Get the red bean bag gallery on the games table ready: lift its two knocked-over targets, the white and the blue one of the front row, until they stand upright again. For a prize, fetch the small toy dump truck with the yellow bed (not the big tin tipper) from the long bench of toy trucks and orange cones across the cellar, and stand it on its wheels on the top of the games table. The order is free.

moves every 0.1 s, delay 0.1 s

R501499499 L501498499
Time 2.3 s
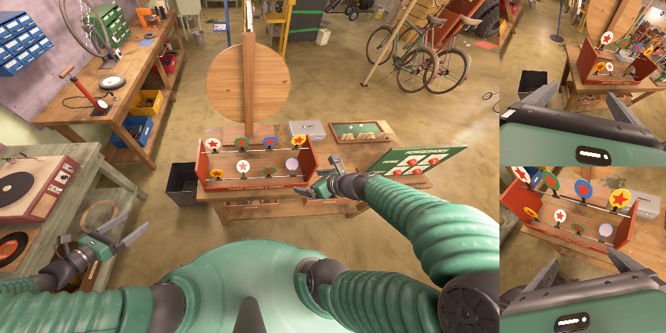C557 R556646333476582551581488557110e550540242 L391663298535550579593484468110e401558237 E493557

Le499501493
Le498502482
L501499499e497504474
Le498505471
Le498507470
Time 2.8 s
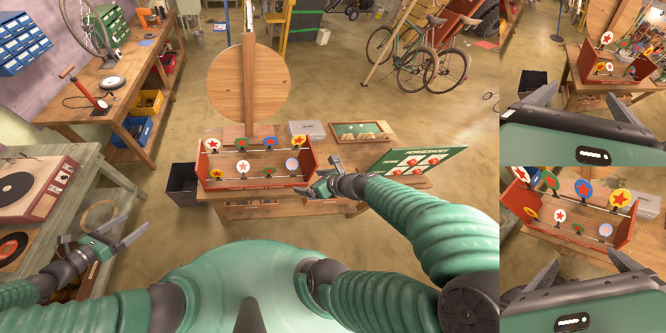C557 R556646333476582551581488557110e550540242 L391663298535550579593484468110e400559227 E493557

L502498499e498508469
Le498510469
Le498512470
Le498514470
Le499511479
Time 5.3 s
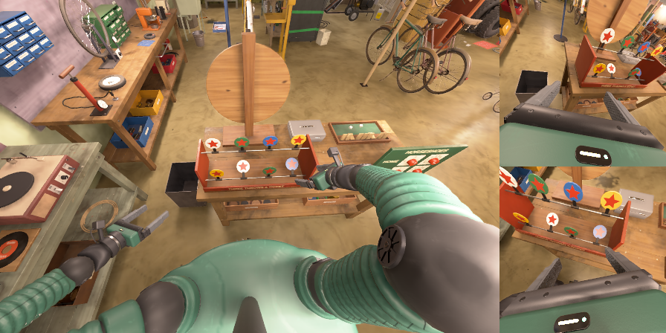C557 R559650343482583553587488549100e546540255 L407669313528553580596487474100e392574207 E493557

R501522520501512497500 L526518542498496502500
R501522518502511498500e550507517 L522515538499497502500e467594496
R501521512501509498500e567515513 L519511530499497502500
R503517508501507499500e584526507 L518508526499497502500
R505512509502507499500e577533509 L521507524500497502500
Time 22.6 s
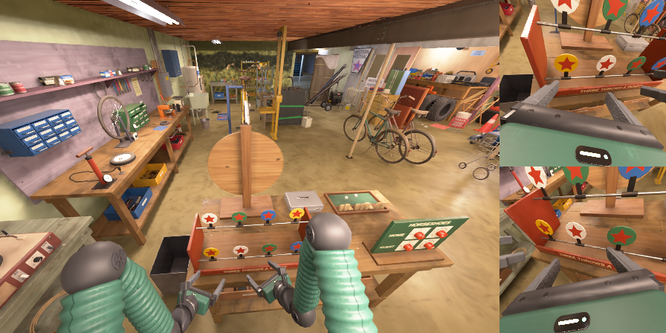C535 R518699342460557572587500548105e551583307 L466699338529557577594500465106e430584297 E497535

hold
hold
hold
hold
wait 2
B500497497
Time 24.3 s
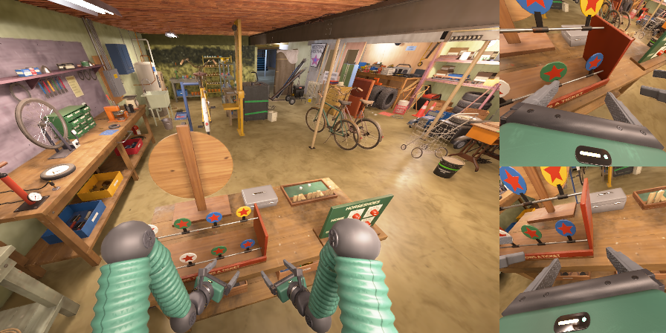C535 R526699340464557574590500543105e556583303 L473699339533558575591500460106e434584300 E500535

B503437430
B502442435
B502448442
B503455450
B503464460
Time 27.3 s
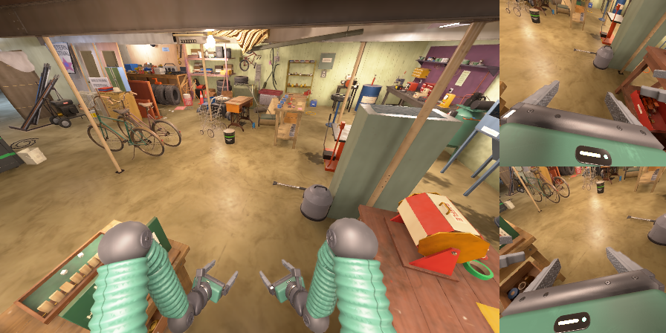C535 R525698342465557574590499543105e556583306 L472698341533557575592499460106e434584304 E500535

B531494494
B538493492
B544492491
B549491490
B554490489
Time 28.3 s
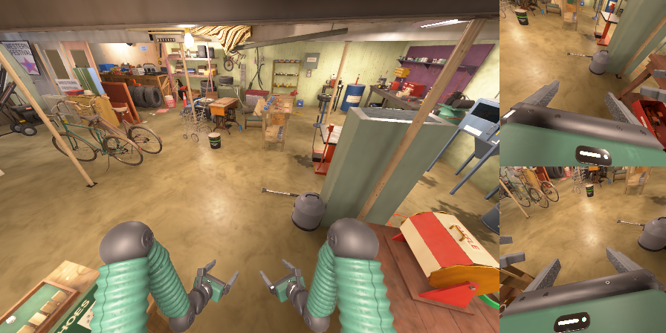C535 R525699341465557574590500543105e556583304 L473699340533557575592499460106e434584301 E500535

B570487485
B570487486
B569487486
B567488486
B565488486
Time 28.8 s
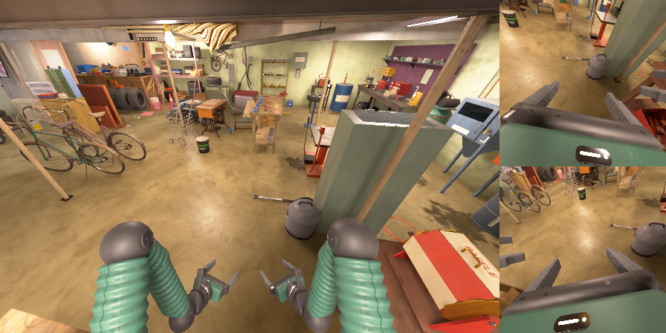C535 R525699341464557574590500543105e554583300 L472699340533558575592499460106e433584297 E500535

B562488486
B559489487
B554490489
B549491490
B543492491
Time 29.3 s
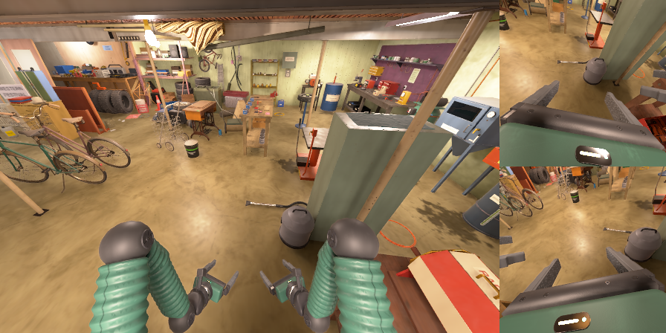C535 R525699340464557574590500543105e555583302 L472699339533558575592499460106e433584300 E500535

B538493492
B531495494
B524496495
B517497496
B509498498
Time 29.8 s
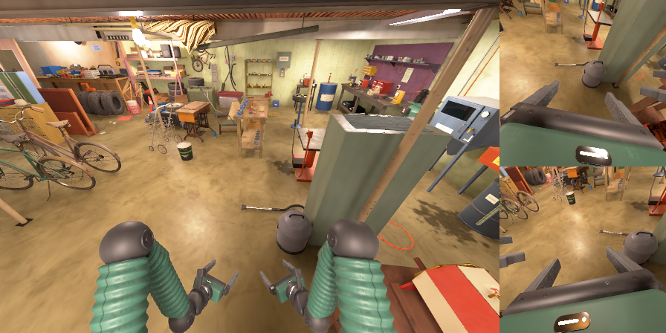C535 R525699340464557574590500543105e555583302 L472699339533558575592500460106e433584300 E500535

B503500500
B503500501
B507500502
B511501503
B515501505
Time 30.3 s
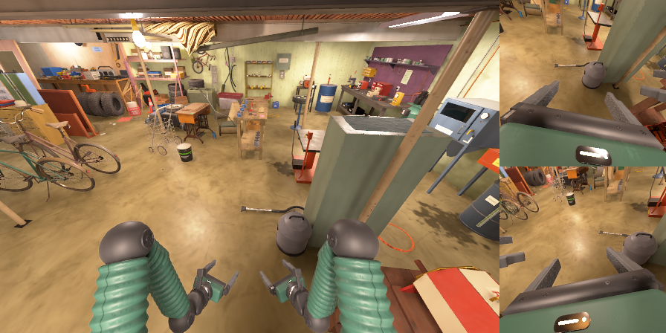C535 R525698342464557574590500543105e555583305 L472698341533557575592500460106e434584302 E500535

B520501507
B524501508
B528502509
B532502510
B535502511
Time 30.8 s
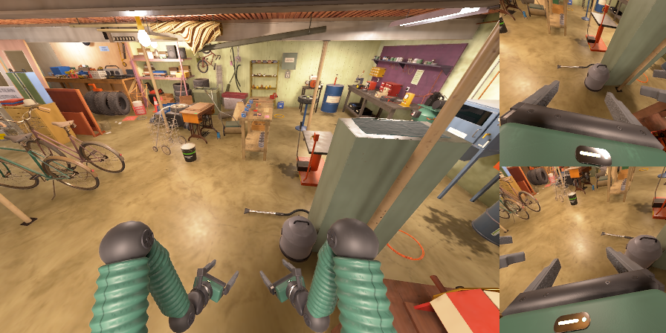C535 R525699341464557574590500543105e555583304 L472699341533557575592500460106e433584302 E500535

B539503512
B542503513
B546503515
B549503516
B552504517
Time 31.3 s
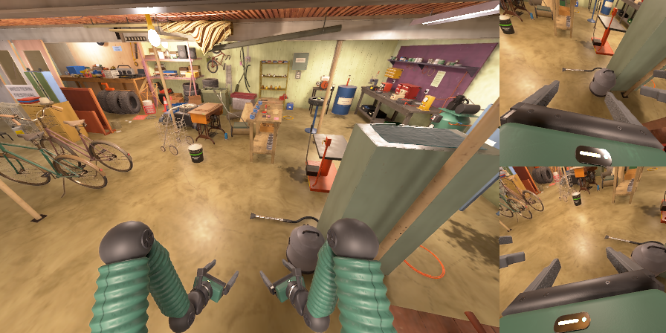C535 R525699341464557574590500543105e556583301 L472699340533557575592500460106e434584299 E500535

B555504518
B558504518
B561504519
B563505520
B565505521
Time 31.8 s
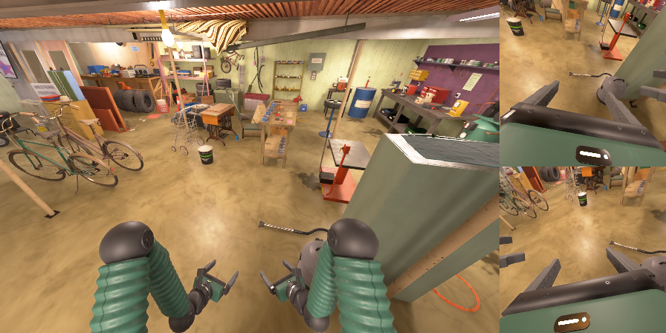C535 R525699341464557574590500543105e556583300 L472699340533557575592500460106e434584298 E500535

B567505522
B569505522
B570505522
B572506523
B573506523
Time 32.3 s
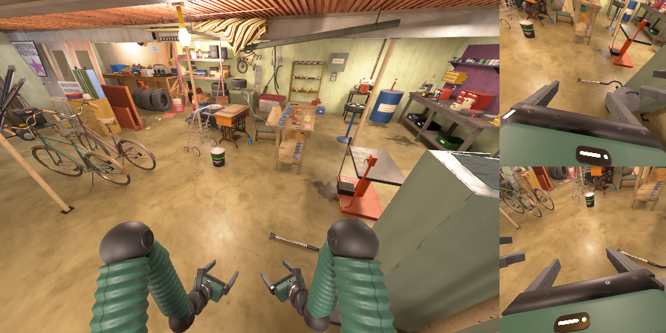C535 R525699341464557574590500543105e555583304 L472699340533558575592500460106e433584301 E500535

B574506524
B574506524
B574506524
B575505524
B575505524
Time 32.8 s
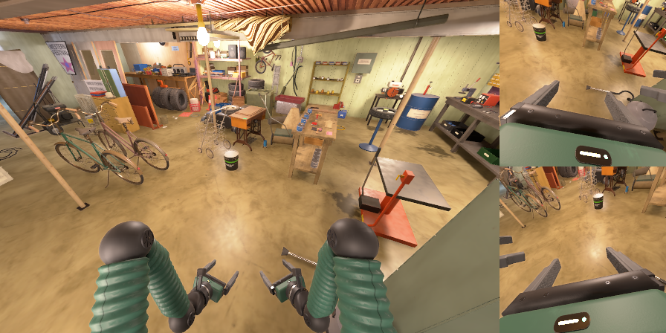C535 R525699341464557574590500543105e555583304 L472699340533558575591500460106e433584301 E500535

B574506524
B574506523
B574506523
B572505523
B570505523
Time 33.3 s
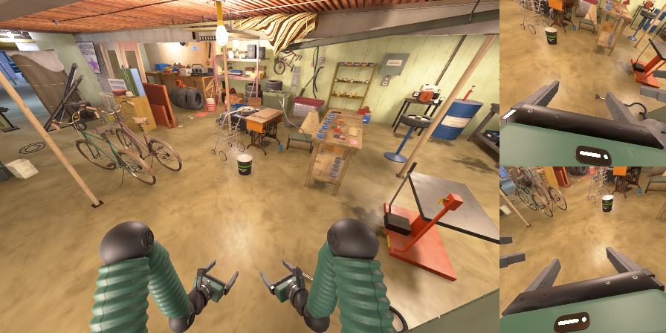C535 R525699341464557574590500543105e556583299 L472699340533558575592500460106e434584297 E500535

B569505523
B568505522
B566505521
B564505520
B562505520
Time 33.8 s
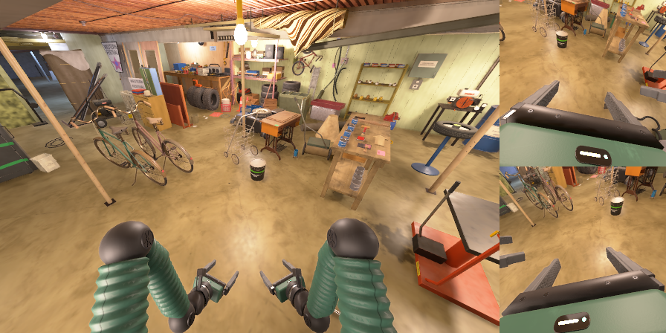C535 R525699341464557574590500543105e555583303 L472699340533558575591500460106e433584301 E500535

B559504519
B556504518
B554504517
B551504516
B547503515
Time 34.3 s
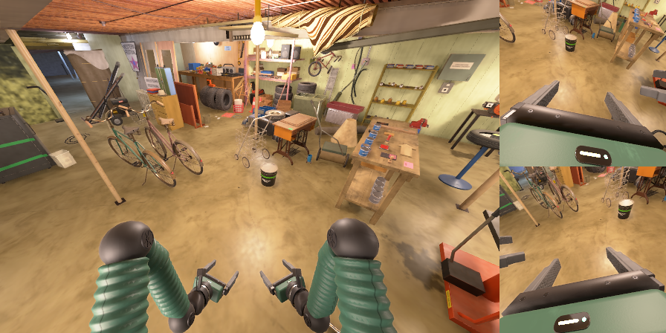C535 R525699341464557574590500543105e555583303 L472699340533558575591500460106e433584301 E500535

B544503514
B541503513
B537502512
B533502511
B529502510
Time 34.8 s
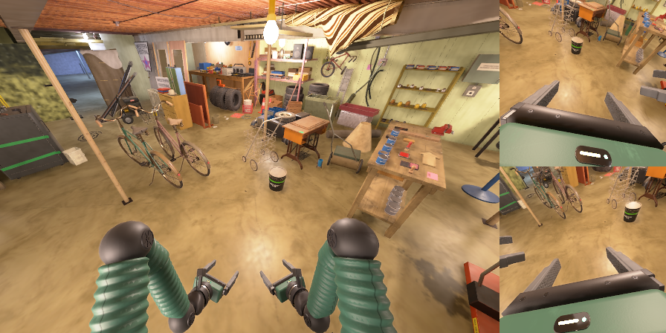C535 R525699340464557574590500543105e555583303 L472699340533558575591499460106e434584300 E500535

B525502508
B522501507
B518501505
B513501504
B509501503
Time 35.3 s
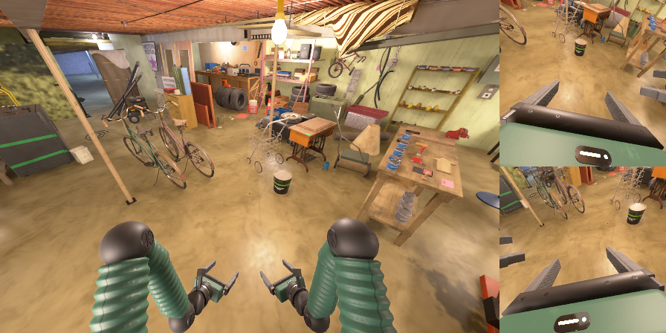C535 R525699340464557574590500543105e555583303 L472699340533558575591499460106e434584300 E500535

B505500502
hold
B503500500
B507500500
B511500500
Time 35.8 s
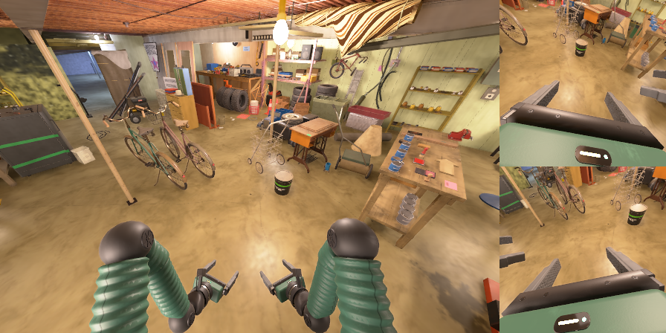C535 R525698341464557574590500543105e555583304 L472698340533557575591500460106e434584302 E500535

B514501500
B518501500
B522501501
B526501501
B530501500
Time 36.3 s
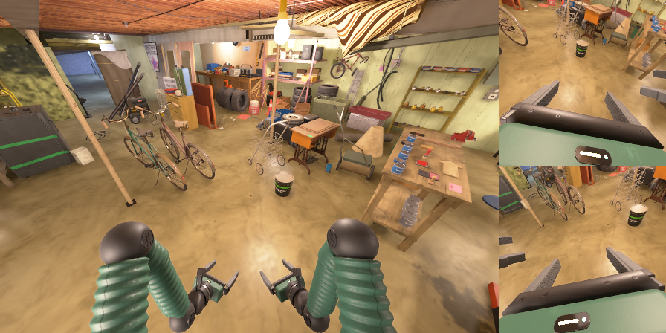C535 R525699341464557574590500543105e555583304 L472699340533557575592500460106e434584302 E500535

B533500500
B536501501
B539501501
B543501501
B546501501
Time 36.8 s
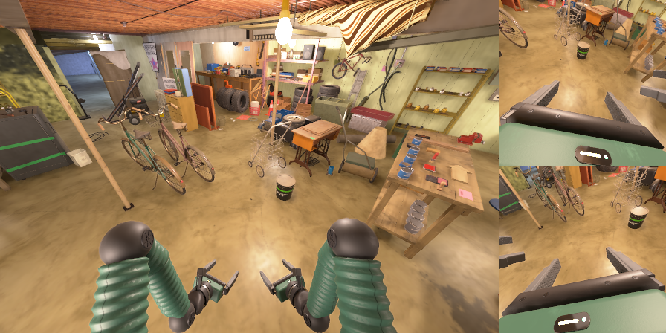C535 R525699341464557574590500543105e555583304 L472699340533557575592500460106e434584302 E500535

B549502501
B551502501
B554502501
B557501501
B560501501
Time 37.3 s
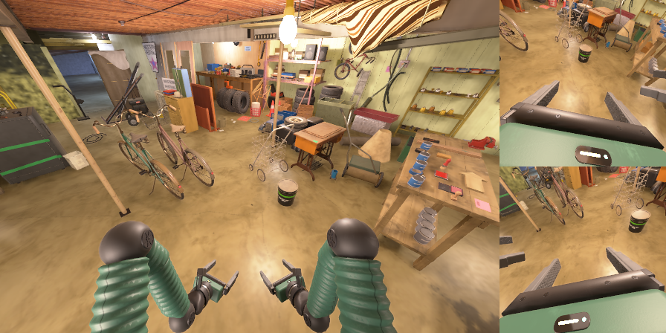C535 R525699341464557574590500543105e556583301 L472699340533557575592500460106e434584298 E500535

B562502501
B564502501
B566502501
B567502501
B569502501
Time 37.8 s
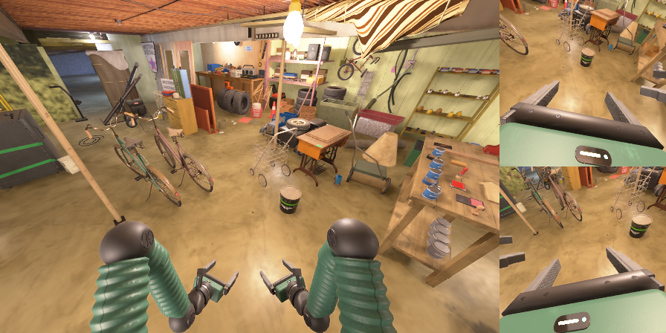C535 R525699341464557574590500543105e555583304 L472699340533558575592500460106e433584301 E500535

B571502502
B572502502
B573502501
B574502501
B574503501
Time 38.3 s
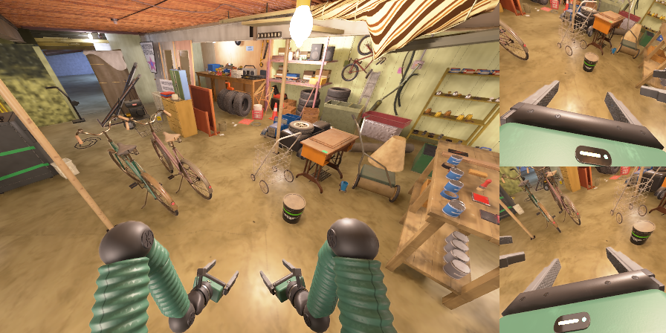C535 R525699341464557574590500543105e555583304 L472699340533558575592500460106e434584301 E500535

B575503501
B575502502
B575502502
B575502501
B575502501
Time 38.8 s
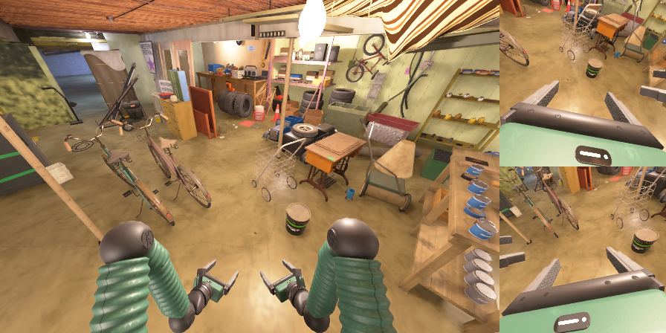C535 R525699341464557574590500543105e555583304 L472699340533558575592500460106e434584301 E500535

B575502502
B574503502
B573503501
B572502501
B571502501
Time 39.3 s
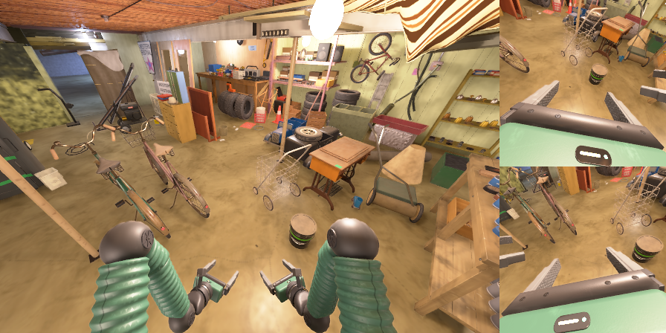C535 R525699341464557574590500543105e555583303 L472699340533558575592499460106e434584301 E500535

B569502501
B568502501
B566502501
B564502501
B562502501
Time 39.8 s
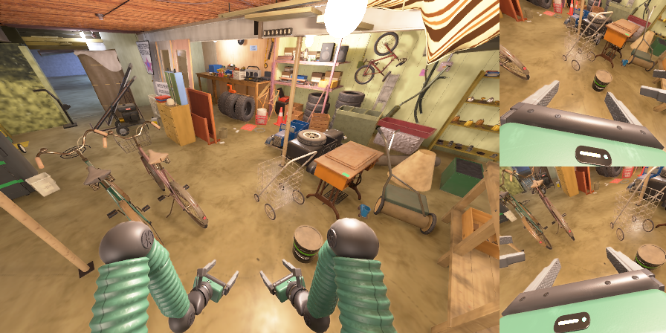C535 R525699341464557574590500543105e555583303 L472699340533558575592500460106e433584301 E500535

B559502502
B557502502
B555501501
B552501500
B548501501
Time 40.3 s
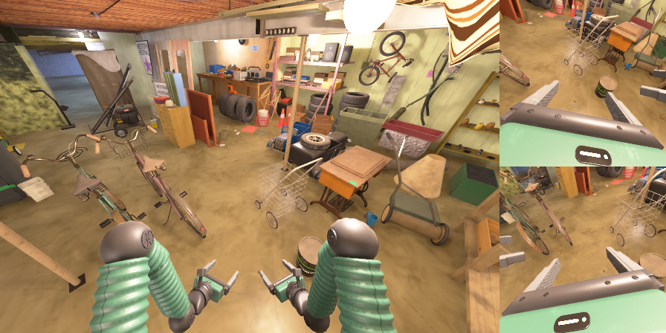C535 R525699341464557574590500543105e556583300 L472699340533558575591499460106e434584298 E500535

B546502501
B543501501
B540501501
B536501501
B533501500
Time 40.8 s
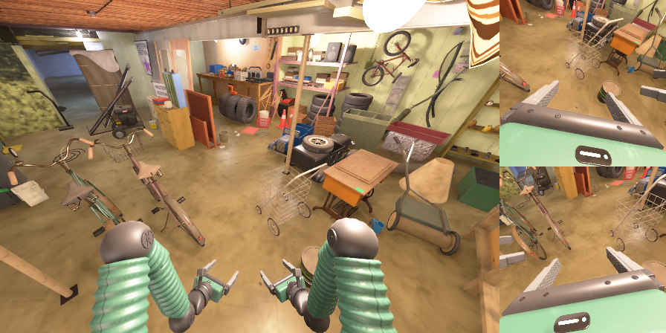C535 R525699341464557574590500543105e555583303 L472699340533558575591499460106e434584300 E500535

B529501500
B526501501
B522501501
B519500500
B515500500
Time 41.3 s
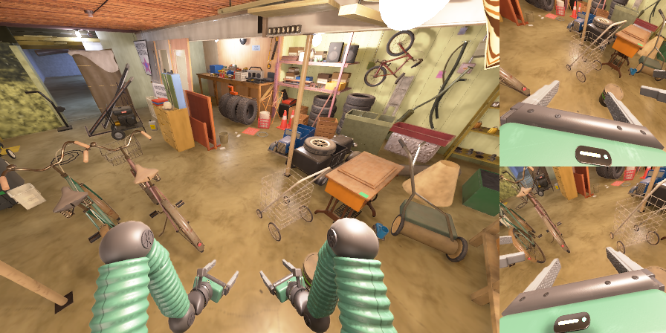C535 R525699341464557574590500543105e556583303 L472699340533558575591499460106e434584300 E500535

B511500500
B507501500
hold
hold
hold
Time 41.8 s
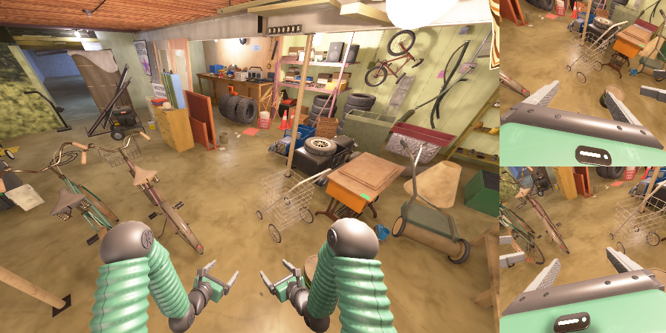C535 R525699341464557574590500543105e555583303 L472699340533558575592499460106e434584301 E500535

hold
hold
hold
B502500500
B507499501
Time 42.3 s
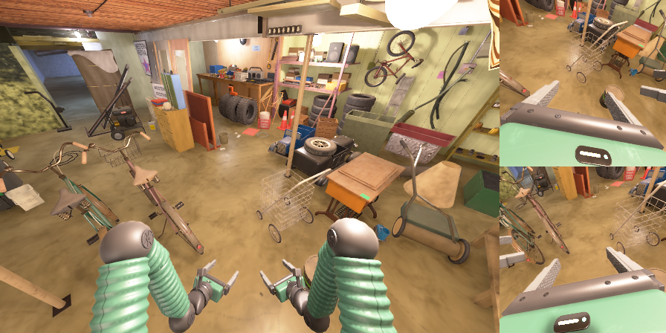C535 R525699341464557574590500543105e555583304 L472699340533557575592500460106e434584301 E500535

B513498503
B518497504
B524496505
B530494507
B535494508
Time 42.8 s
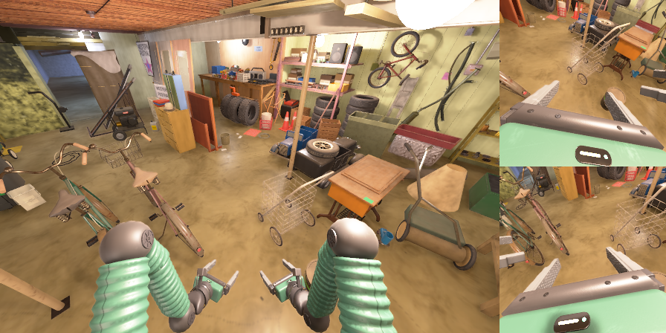C535 R525699342465557574590500543105e556583305 L473699341533557575592499460106e434584302 E500535

B540493508
B545492509
B550492511
B554492512
B558491512
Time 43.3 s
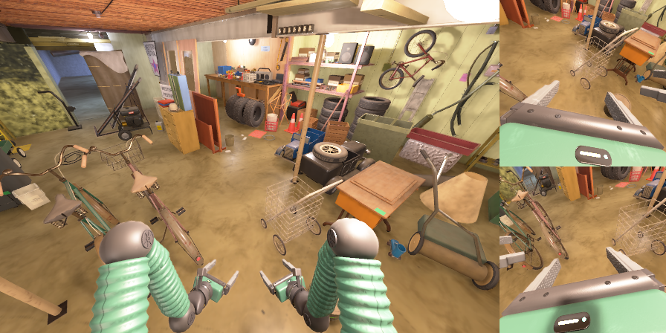C535 R525699341464557574590500543105e555583304 L472699341533557575592500460106e433584302 E500535

B561489513
B564489514
B567489514
B569489514
B570489515
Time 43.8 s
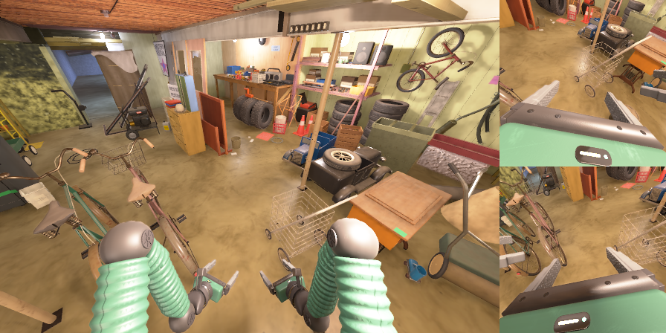C535 R525699341464557574590500543105e555583304 L472699340533557575592500460106e433584301 E500535

B571489515
B572488515
B572488516
B572488516
B571489515
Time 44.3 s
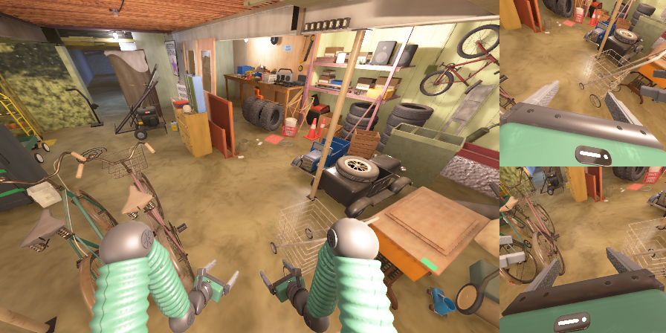C535 R525699341464557574590500543105e555583304 L472699340533558575592500460106e433584301 E500535

B569489514
B567489514
B565489514
B563490514
B560490513
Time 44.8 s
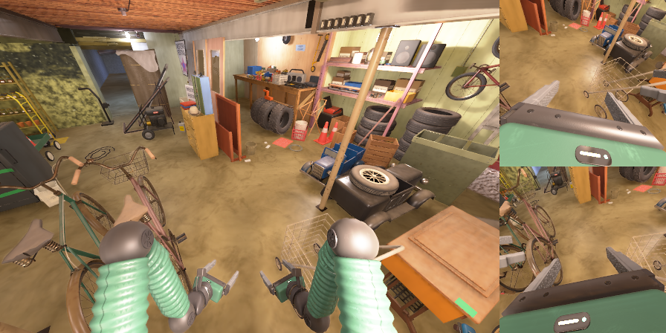C535 R525699341464557574590500543105e555583303 L472699340533558575592500460106e433584301 E500535

B556491512
B551491511
B547492510
B543493509
B538494508
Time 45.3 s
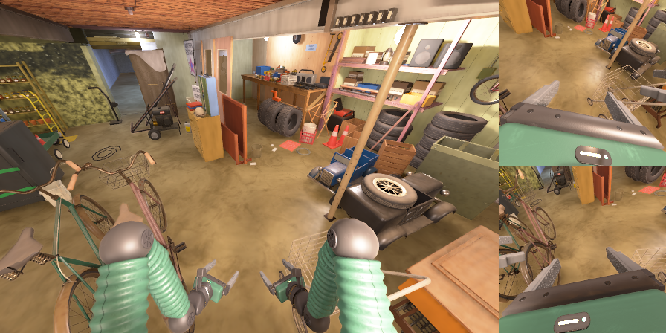C535 R525699340464557574590500543105e555583303 L472699340533558575591500460106e433584300 E500535

B532494507
B526495505
B521497504
B515498503
B510498502
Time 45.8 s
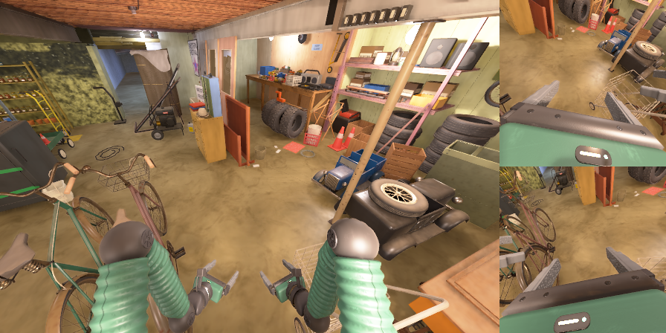C535 R525699340464557574590500543105e555583302 L472699339533558575591500460106e433584299 E500535

hold
B504500501
B509501501
B518501501
B525501501
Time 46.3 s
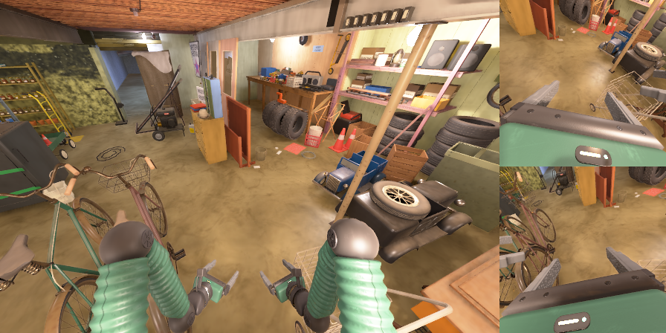C535 R525698342464556574590500543105e555583306 L472698341533557575592500460106e433584304 E500535

B532501501
B539501502
B545502502
B551502502
B556502502
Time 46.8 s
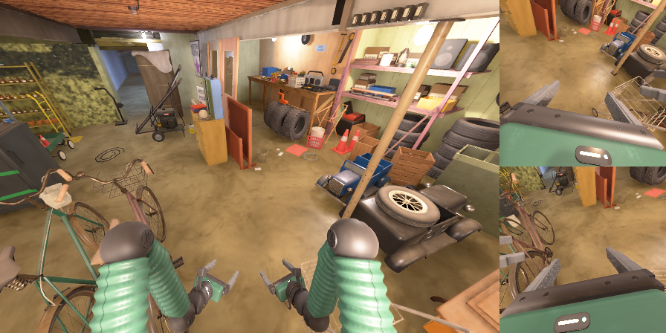C535 R525699342464557574590500543105e555583305 L472699341533557575592500460106e433584302 E500535

B560502503
B563503503
B567503503
B569503503
B570503504
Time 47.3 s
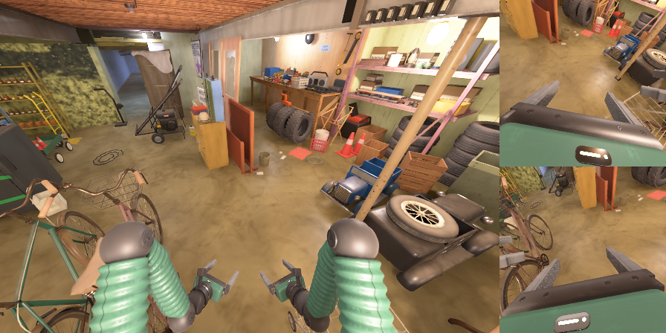C535 R525699341464557574590500543105e555583304 L472699340533557575592500460106e433584301 E500535

B571503504
B572503503
B571503503
B568502503
B566502503
